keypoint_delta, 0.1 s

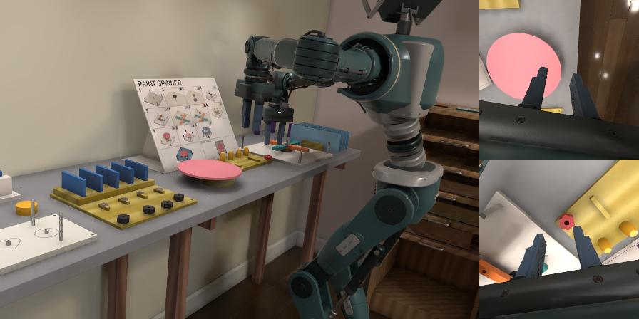R 150 310 1476, 1 100 0, -92 1 -39, 38. L 53 210 1187, 0 100 1, 64 0 -77, 32. Base. Camera 389, 3 25 97, 99 -10 0

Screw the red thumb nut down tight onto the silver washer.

R491503493498501501499499499 L496500489500500499500500499 B500500500
